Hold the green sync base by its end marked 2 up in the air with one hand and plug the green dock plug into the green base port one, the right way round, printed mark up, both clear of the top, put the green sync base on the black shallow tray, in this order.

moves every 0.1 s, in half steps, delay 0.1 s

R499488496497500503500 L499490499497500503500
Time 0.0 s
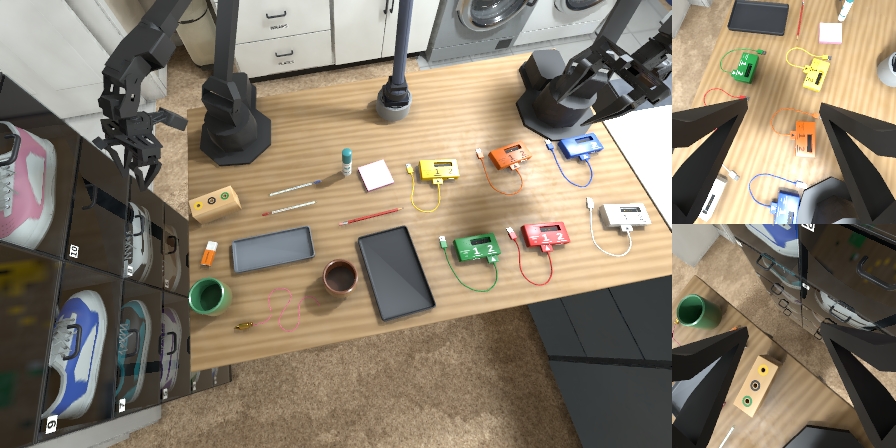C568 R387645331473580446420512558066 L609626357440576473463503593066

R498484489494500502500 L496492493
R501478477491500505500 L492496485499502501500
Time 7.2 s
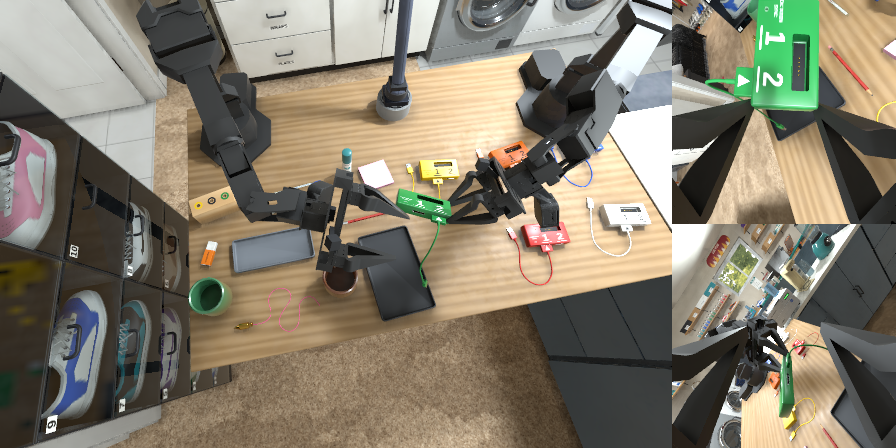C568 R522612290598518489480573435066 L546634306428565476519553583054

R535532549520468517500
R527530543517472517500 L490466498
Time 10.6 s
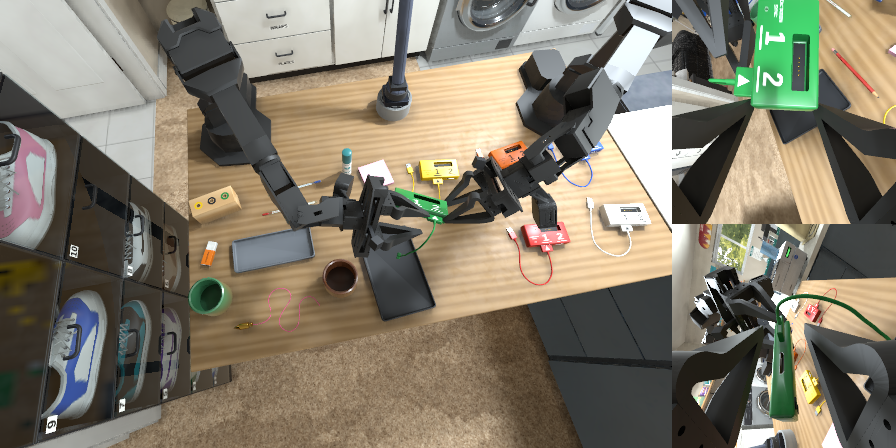C568 R534627301597522505483586452037 L546633305428564475520554582054

R515482505499500496500
R514482504
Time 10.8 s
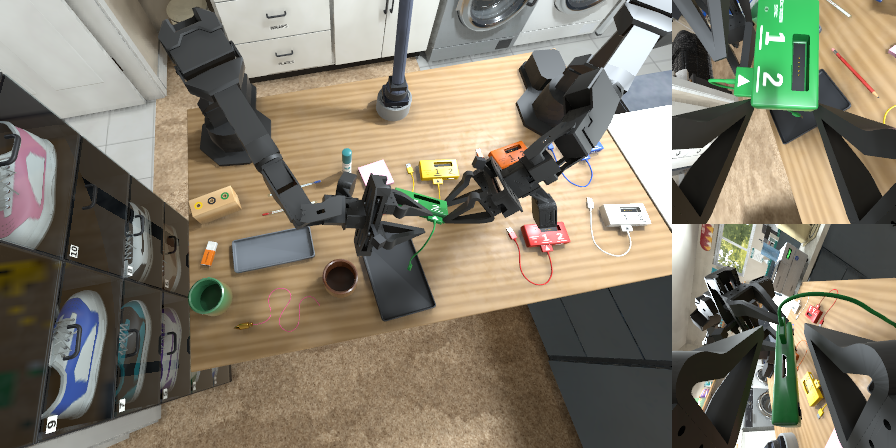C568 R535628301598522505483586453037 L546633305428564475520554582054

R511480503
R508476503
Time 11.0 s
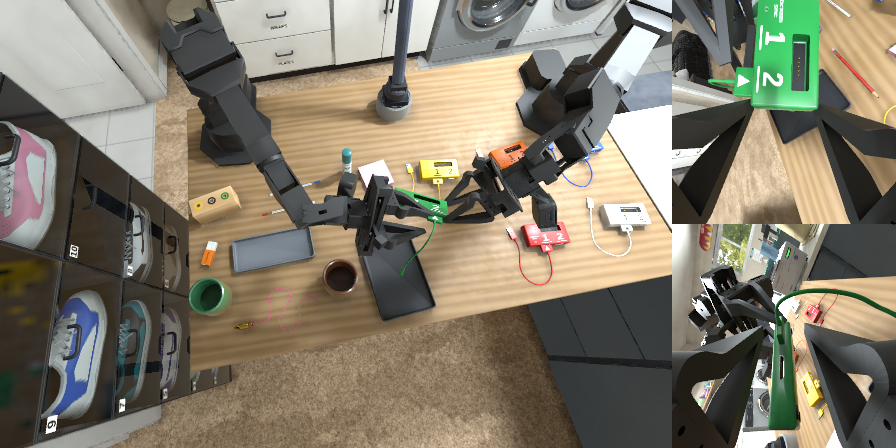C568 R536628301597522505483587453037 L546633305428564475520554582054

hold
hold
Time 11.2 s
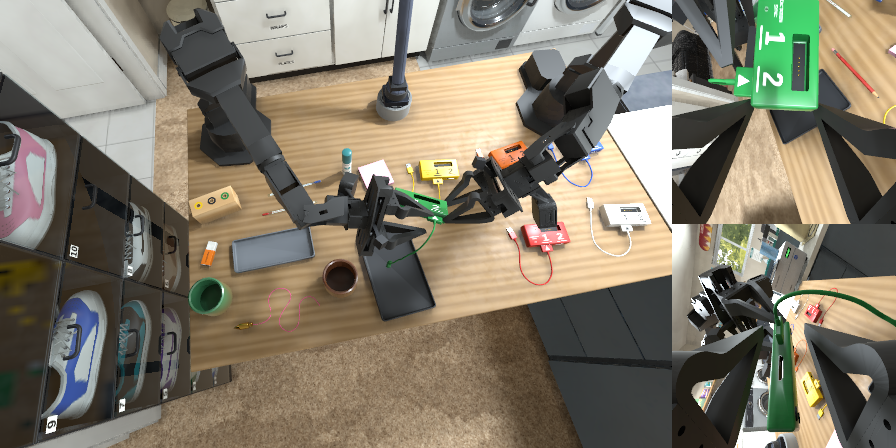C568 R536628302597522505483587453037 L546633305428564475520554582054

hold
hold
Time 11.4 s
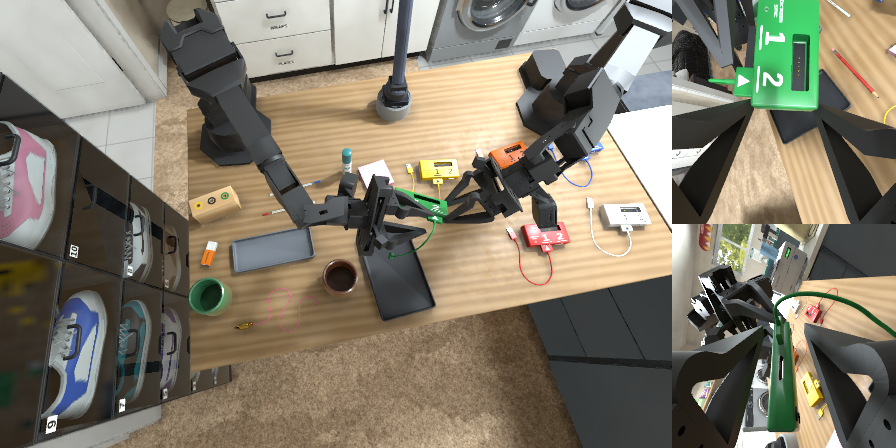C568 R536628302597522505483587453037 L546633305428564475520554582054

hold
hold
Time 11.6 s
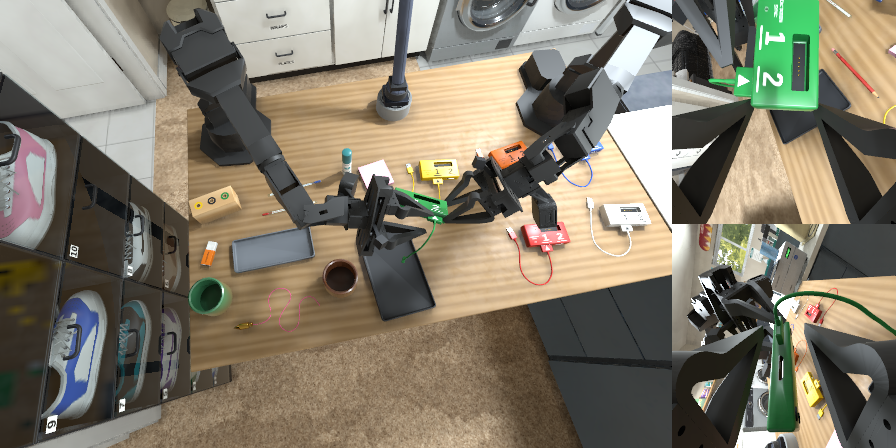C568 R536628301597522505483587453037 L546633305428564475520554582054

hold
hold
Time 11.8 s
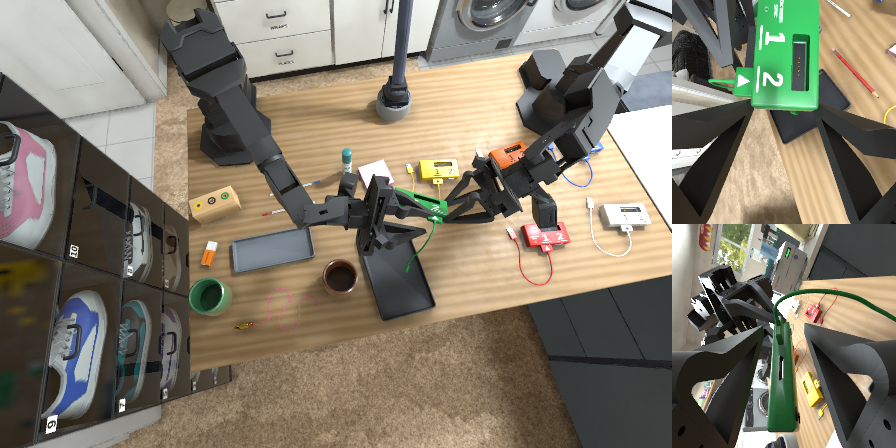C568 R536628301597522505483587453037 L546633305428564475520554582054

hold
hold
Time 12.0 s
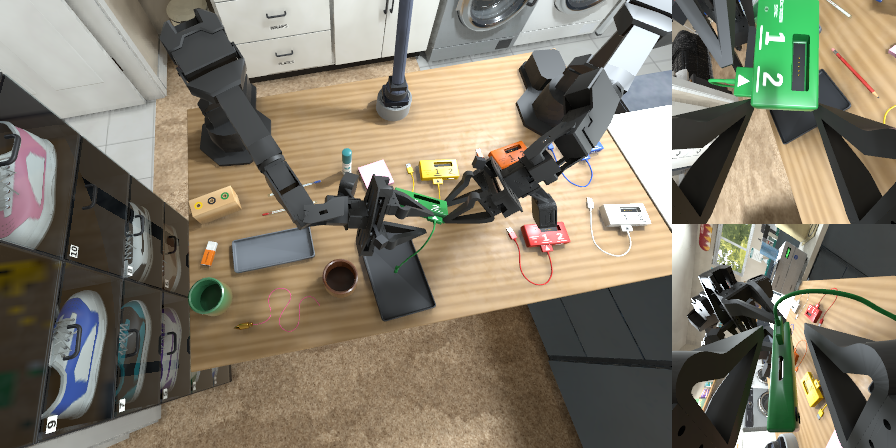C568 R536628301597522505483587453037 L546633305428564475520554582054

hold
hold
